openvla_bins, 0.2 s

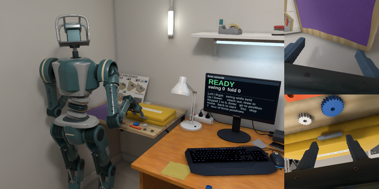R -26 153 1892, 36 55 75, -84 -16 52, 61. L -489 25 2125, 29 63 73, -63 69 -35, 110. Base. Camera 813, -2 -95 -31

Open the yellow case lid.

129 128 128 134 129 125 141 128 128 128 128 128 128 255 128 128 128
